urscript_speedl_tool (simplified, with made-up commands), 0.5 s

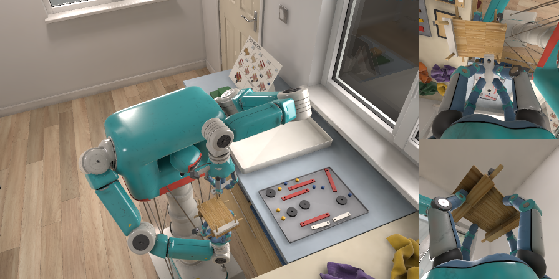R -32 900 591, 0 -100 1, 48 -1 -88, 93, tips 0 -53 123, 39 0 123, 0 53 123, -41 0 124. L -13 797 644, 1 100 -2, -98 2 21, 21, tips 0 17 123, 18 0 123, 0 -17 123, -18 0 123. Base. Camera 1203, -4 68 73, 100 6 0

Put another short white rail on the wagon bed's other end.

right: speedl(in_tool([0.000, 0.000, 0.000, 0.00, 0.00, 0.00]), a=5)
right: rq_move(96)
right: set_thumb([0.000, 0.002, 0.001])
right: set_index([0.000, 0.000, 0.000])
right: set_middle([0.000, 0.000, 0.000])
right: set_ring([0.000, 0.000, 0.000])
left: speedl(in_tool([0.019, 0.076, 0.038, 0.00, 0.01, 0.11]), a=5)
left: rq_move(243)
left: set_thumb([0.000, 0.000, 0.000])
left: set_index([0.000, 0.000, -0.002])
left: set_middle([0.000, 0.000, 0.000])
left: set_ring([0.000, 0.000, 0.000])
set_base([0.000, 0.000, 0.000])
